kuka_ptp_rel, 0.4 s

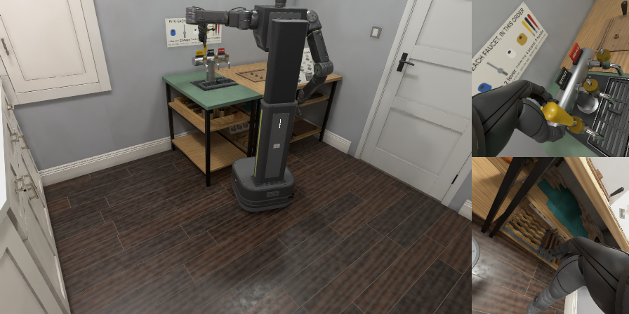R joints -40 13 0 83 1 -11 -2, 163 -299 660, -7 -19 -98, 99 13 -10, 81, tips 13 -10 103, 18 89 104, 3 90 105, -11 90 102, -24 88 86. L joints 91 67 -102 94 75 -45 25, 574 352 1079, -3 0 -100, -99 16 3, 37, tips 13 -15 105, 20 -64 105, 5 -64 105, -8 -34 55, -18 -33 50. Torso joints 863. Base. Camera -1615 747 1515, 80 -25 -55, -27 -96 5

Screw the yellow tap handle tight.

R: PTP_REL {A1 -0.06, A2 -0.07, A3 0.05, A4 0.05, A5 -0.06, A6 0.03, A7 -0.02}
L: PTP_REL {A1 -0.26, A2 -4.23, A3 0.43, A4 2.53, A5 -12.20, A6 -16.55, A7 32.32}
L: GRIP(36.6)
